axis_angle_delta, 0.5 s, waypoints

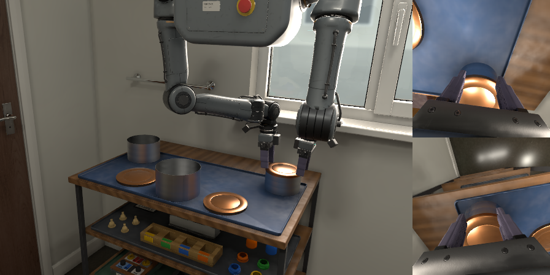R 311 -161 100, 0 7 -100, -100 -2 0, 62. L 310 -24 101, 0 -7 -100, 100 2 0, 62. Base. Camera -905 -394 576, 84 45 -29, 48 -88 3

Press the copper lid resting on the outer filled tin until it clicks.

right position: -0.1 -0.4 0.6; rotation: -0.32 0.88 -0.34 0.3; gripper: 6.2
left position: -0.1 0.4 0.7; rotation: 0.39 -0.89 -0.24 0.2
base: 0.0 0.0 0.0
